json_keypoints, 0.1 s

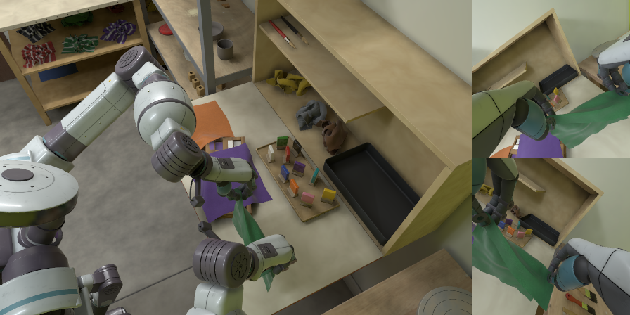R 627 -331 217, 5 0 -100, 100 0 5, 0, tips 24 65 150, 30 84 153, 6 72 153. L 629 -139 262, 5 0 -100, -100 -1 -5, 0, tips 24 -60 148, 30 -79 154, 6 -82 152. Base. Camera 418 -595 1088, 26 55 -80, 90 -43 0
{"right": {"points": [621.0, -330.5, 337.2, 617.4, -330.5, 216.8, 637.4, -330.5, 217.9], "thumb": [23.8, 65.5, 149.6], "index": [29.5, 83.5, 153.1], "middle": [6.0, 71.7, 153.4]}, "left": {"points": [622.9, -138.9, 381.6, 618.9, -139.0, 261.3, 638.9, -138.8, 262.3], "thumb": [23.7, -60.1, 148.3], "index": [29.7, -78.7, 154.0], "middle": [5.7, -82.3, 151.8]}, "base": [0.0, 0.0, 0.000]}

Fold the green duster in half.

{"right": {"points": [585.4, -332.6, 335.3, 578.5, -332.1, 215.1, 598.5, -332.2, 215.6], "thumb": [24.6, 81.5, 140.9], "index": [29.3, 72.7, 151.1], "middle": [6.7, 65.4, 150.8]}, "left": {"points": [587.3, -141.5, 379.7, 581.0, -141.1, 259.4, 601.0, -140.8, 260.0], "thumb": [24.5, -73.2, 142.2], "index": [29.1, -62.0, 148.6], "middle": [5.7, -82.2, 151.8]}}
